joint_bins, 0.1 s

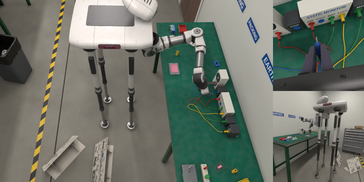R joints -15 103 90 117 112 92 -102, 678 -301 968, 56 0 -83, -1 -100 0, 11. Torso joints 621. Base. Camera 96 -1126 2375, 3 51 -86, 100 -1 3

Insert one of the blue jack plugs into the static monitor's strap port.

132 122 136 119 135 123 128 0 128 128 128 128
